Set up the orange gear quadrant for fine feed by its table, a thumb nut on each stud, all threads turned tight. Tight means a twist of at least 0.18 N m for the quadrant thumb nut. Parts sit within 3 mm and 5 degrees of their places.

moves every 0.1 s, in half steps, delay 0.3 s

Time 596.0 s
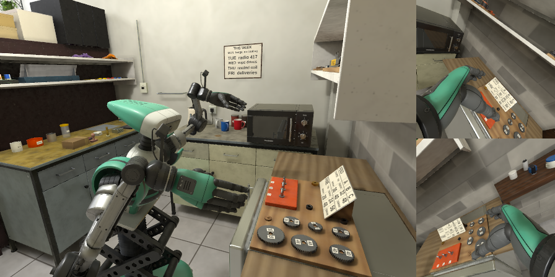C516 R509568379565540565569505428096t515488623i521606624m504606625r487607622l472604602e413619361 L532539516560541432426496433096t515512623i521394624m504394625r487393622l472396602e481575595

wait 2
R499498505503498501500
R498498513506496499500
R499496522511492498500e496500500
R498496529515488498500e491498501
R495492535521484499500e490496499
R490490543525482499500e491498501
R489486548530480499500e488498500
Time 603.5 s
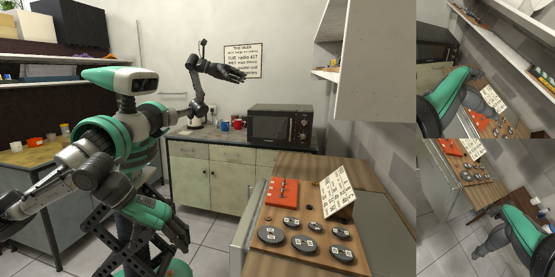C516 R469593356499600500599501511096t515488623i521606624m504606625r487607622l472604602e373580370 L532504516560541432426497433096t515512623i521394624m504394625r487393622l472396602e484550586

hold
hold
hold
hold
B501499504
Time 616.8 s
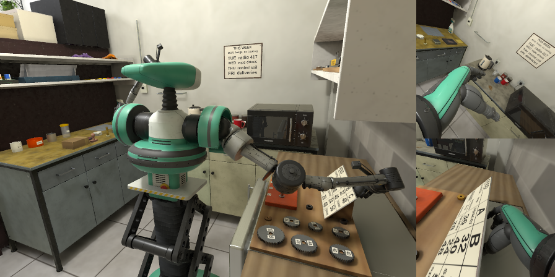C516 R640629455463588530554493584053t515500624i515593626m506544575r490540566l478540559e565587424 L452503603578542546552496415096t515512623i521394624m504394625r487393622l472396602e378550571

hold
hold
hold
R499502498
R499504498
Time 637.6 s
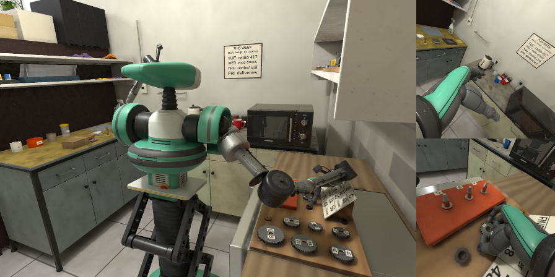C516 R603638469466594496487499599020t517522606i517569608m506545563r490543556l478542551e551592413 L452503603578541546552496415096t515512623i521394624m504394625r487393622l472396602e378550571

R501484497t497491503i499509500m500499504r500500503l501498502
R501462497t497491502m500498507r500499504l500499502
R500432500t499496500i499505500m500498507r500498507l501498506
R498410501t501501499i500501500m500500506l500500504e511476491
R498400501m500500505r500500504l500499502
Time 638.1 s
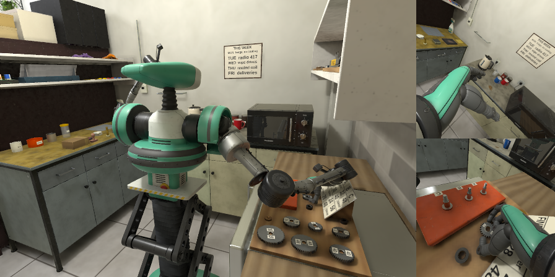C516 R604636469466594496488500599030t516516608i516576608m506544565r490542558l478541552e551592413 L452503603578542546552496415096t515512623i521394624m504394625r487393622l472396602e378550571

R500404500i500499500r500500502l500500502
R500424500m500500502r500500502
R500448500
R500474500r500500501l500500501
R500490500
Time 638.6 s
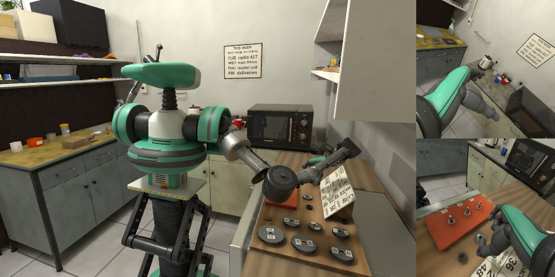C516 R603615469466594496488499599031t516515607i516579608m506543573r490541564l478540557e553587412 L452503603578542546552496415096t515512623i521394624m504394625r487393622l472396602e378550571

Rl501500501
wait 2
Rt500498503i499503505
Rt502492512i499512514
Rt501482516i499521516
R500500500t497478511i501522509l500499501
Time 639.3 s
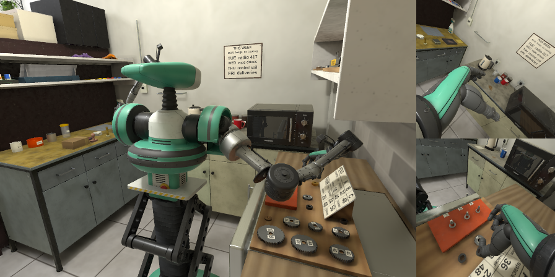C516 R603608469466594496488499599031t516515607i516578608m506543574r490541566l479540559e555586412 L452503603578542546552496415096t515512623i521394624m504394625r487393622l472396602e378550571

Rt499482504
Rt500490500
Rt500495500i500501500
hold
hold
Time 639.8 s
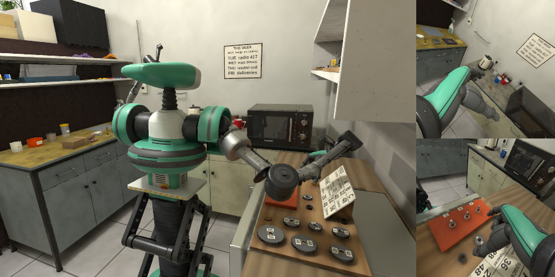C516 R603608469466594496487499599067t515492624i515604624m506543574r490541566l479539560e555586412 L452503603578542546552496415096t515512623i521394624m504394625r487393622l472396602e378550571

hold
R521496499499506498500t500506502i500498501
R547492500498516497500t500512502i500492502
R578488498498532492500t500515501i500489501e525478511
R598486497497546488500i500488500e525476511
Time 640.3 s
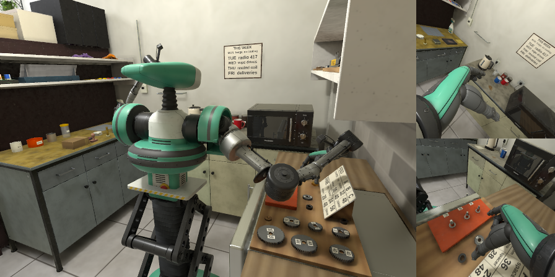C516 R603608469466594496487499599072t515488623i515605624m506543574r490541566l479539560e555586412 L452503603578542546552496415096t515512623i521394624m504394625r487393622l472396602e378550571

R607484497496556486500t500506500
R607484500495562484500i500492499
R608484499494564482500t500501498i500488500
R611486499494564482500t500507499i500488500
R607490500496554486500t500511500i500494500
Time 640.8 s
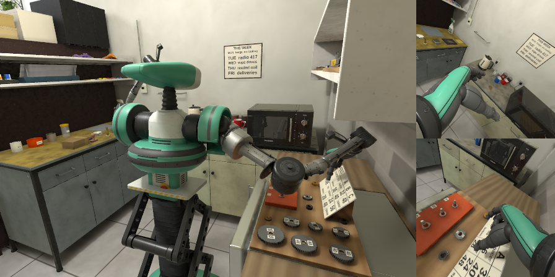C516 R624606469472596504519501598047t515505626i515590625m506543574r490541566l479539560e561581415 L452503603578542546552496415096t515512623i521394624m504394625r487393622l472396602e378550570

R594502502497542488500t500511500i500496500e527472519
R567528502498526492500t500503500i500495500l500500499
R535558505497512495500t500499500i500498500l500501500
R506588506t500502500
R486606508t500505500i500497500l501500500
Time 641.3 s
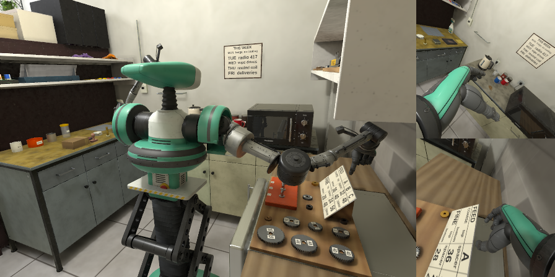C516 R649603469486599510561500579034t515512624i515578625m506543574r490541566l479539560e567575420 L452503603578541546552496415096t515512623i521394624m504394625r487393622l472396602e378550570

R480600509502502499500t500502500i500501500
R482580508503502501500t500501500e483526494
R485550509509500507500e494516501
R486524511516500516500e503508510
R481510516524500525500
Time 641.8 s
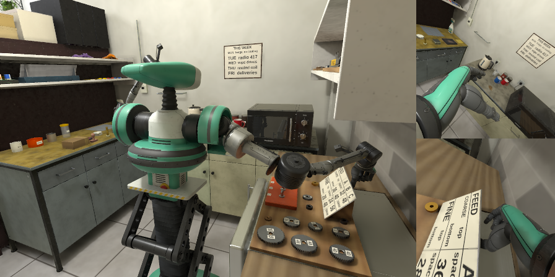C516 R654623471490599510567500574027t515517624i515574625m506543574r490541566l479539560e565581420 L452503603578542546552496415096t515512623i521394624m504394625r487393622l472396602e378550570

R477506520527500530500
R477508520528498532500
R484506516527498530500
R491504508518500519500
R497502502
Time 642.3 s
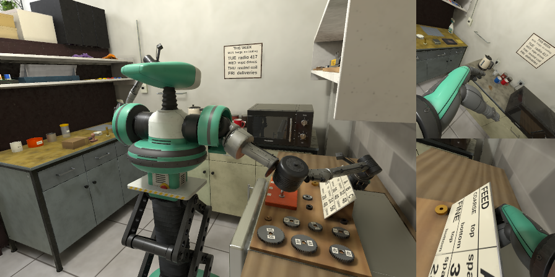C516 R648632475474593525568499574028t515517625i515576625m506543574r490541566l479539559e566584423 L452503603578542546552496415096t515512623i521394624m504394625r487393622l472396602e378550570

hold
hold
hold
hold
Rt500505500i500496500
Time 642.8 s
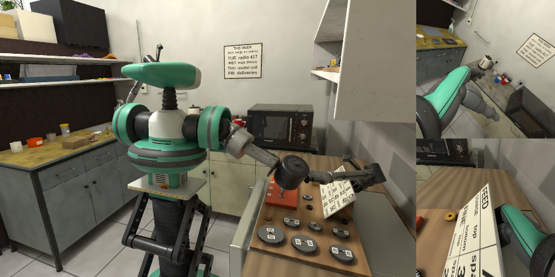C516 R645633478461584537568499574028t515517625i515576625m506543574r490541566l479539559e568585428 L452503603578542546552496415096t515512623i521394624m504394625r487393622l472396602e378550570

hold
Rt500505500i500496500
Rt500505500i500496500
Ri500496500
Rt500504500i500496500
Rt499505500i499496500
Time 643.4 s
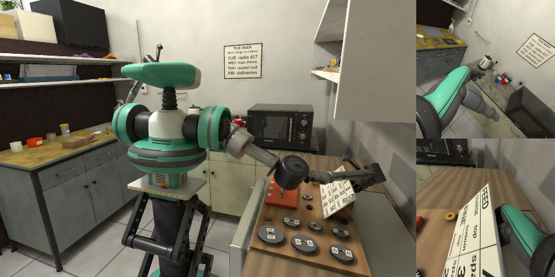C516 R646633478461585537568499574021t515522625i516572625m506543574r490541566l479539559e568585428 L452503603578542546552496415096t515512623i521394624m504394625r487393622l472396602e378550570

Ri499496500
Rt500502500i499500500
Rt501506498i501494498
Rt501512496i502488496m500500497r500500497l500500498
Rt502517495i503483495l500500497
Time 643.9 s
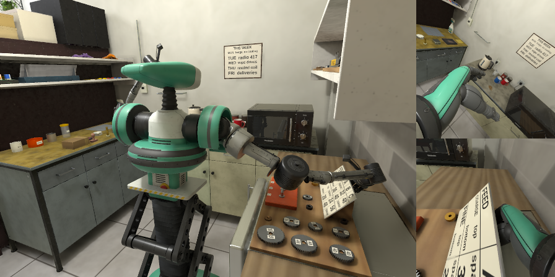C516 R646633478461585536568499574014t515527625i515568626m506543574r490541566l479539559e568585428 L452503603578542546552496415096t515512623i521394624m504394625r487393622l472396602e378550570

Rm500500497r500500497
Rt501516495m500500497r500500497l501500497
Rm500500497r500500497
Rm500500497l501501498
Rm500500497r500500497l500500498
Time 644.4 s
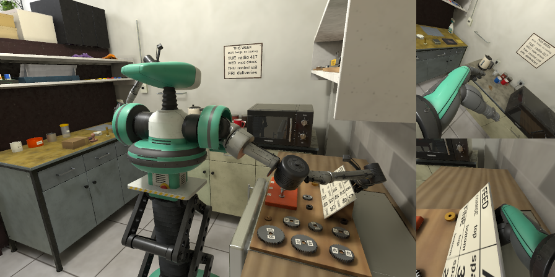C516 R646633478461585536568499574012t515529624i516567625m506543571r490540562l479539557e568585428 L452503603578542546552496415096t515512623i521394624m504394625r487393622l472396602e378550570

hold
Rm500500497r500501497l500500498
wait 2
R506496494488500488500m500501498r499501499l500501499
R512492488478500474500
R519488482471500466500
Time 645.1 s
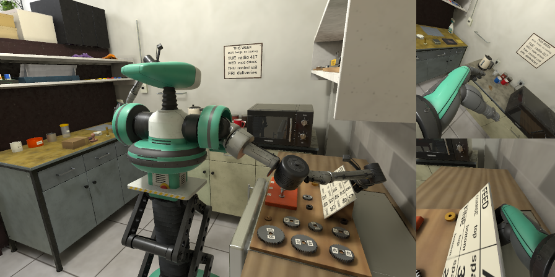C516 R646633478461585536568499574012t515529624i516567625m507544565r490541557l479540552e568585428 L452503603578542546552496415096t515512623i521394624m504394625r487393622l472396602e378550570

R523488477468500466500r500502499l500501499
R523488480474500471500
R517482485481500479500
R511460491488500488500
R510432494493500492500e506474490
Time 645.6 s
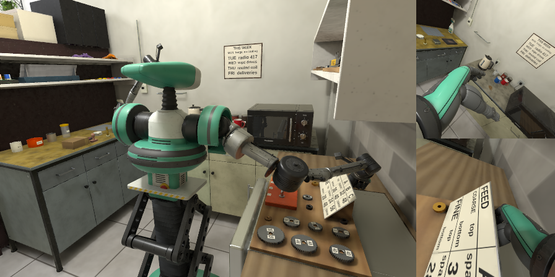C516 R651632473483597516567499574012t515529624i516567625m507545563r490543556l478541551e565583422 L452503603578541546552496415096t515512623i521394624m504394625r487393622l472396602e378550570

R513406495495500496500e511466496
R511390496495500496500e514466501
R509386499494500494500e514468504
R498396501e511474503
R475420513498496501500e501488497
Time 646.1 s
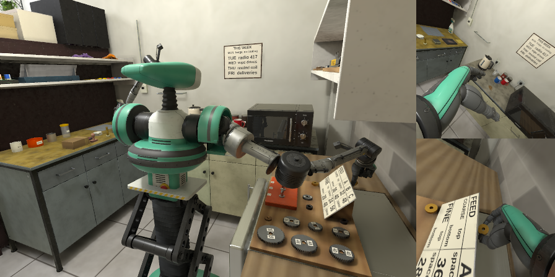C516 R654619470492599508567499574012t515529624i516567625m507545563r490543556l478541551e566578419 L452503603578542546552496415096t515512623i521394624m504394625r487393622l472396602e378550571

R445446525502492503500e491504489
R419472536505486509500e476518479
R403494544508482514500
R399522546510478517500
R405548544511476519500
